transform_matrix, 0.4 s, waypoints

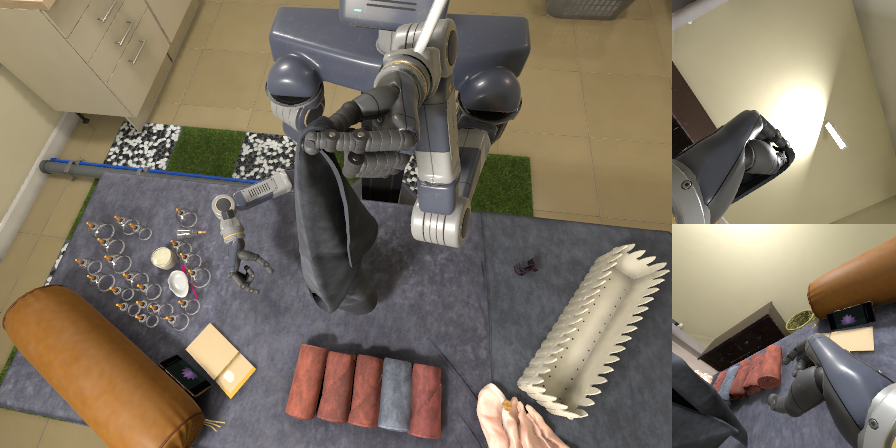R 450 -291 182, 36 87 -35, 93 -38 0, 34, tips 15 13 124, 15 80 125, 7 43 74, -10 41 66, -22 39 60. L 466 -47 873, 55 -79 28, -82 -57 0, 0, tips 11 -46 123, 21 -47 124, 6 -45 63, -10 -43 56, -22 -42 51. Camera 653 18 1135, -38 -13 -92, -16 99 -7
right matrix: 0.127 0.926 0.356 0.450 0.321 -0.378 0.868 -0.291 0.938 0.004 -0.345 0.182; gripper: 0.034; thumb: 0.015 0.013 0.124; index: 0.015 0.080 0.125; middle: 0.007 0.043 0.074; ring: -0.010 0.041 0.066; little: -0.022 0.039 0.060
left matrix: -0.157 -0.818 0.553 0.466 0.226 -0.575 -0.787 -0.047 0.961 0.001 0.275 0.873; gripper: 0.000; thumb: 0.011 -0.046 0.123; index: 0.021 -0.047 0.124; middle: 0.006 -0.045 0.063; ring: -0.010 -0.043 0.056; little: -0.022 -0.042 0.051

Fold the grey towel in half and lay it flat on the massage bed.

right matrix: 0.128 0.926 0.355 0.438 0.320 -0.378 0.869 -0.292 0.939 0.002 -0.345 0.164; little: -0.021 0.039 0.059
left matrix: -0.157 -0.818 0.553 0.467 0.227 -0.575 -0.786 -0.047 0.961 0.002 0.276 0.873; thumb: 0.016 -0.058 0.119; index: 0.019 -0.035 0.119; ring: -0.011 -0.043 0.056; little: -0.021 -0.041 0.051
